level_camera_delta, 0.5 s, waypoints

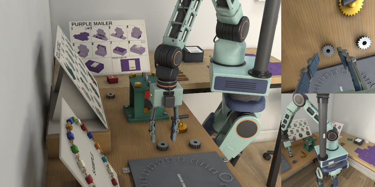R 92 579 960, 0 100 0, 98 0 18, 57. Base. Camera 633, 1 41 91, 100 -3 0

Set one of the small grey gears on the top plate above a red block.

R501530501500500500500
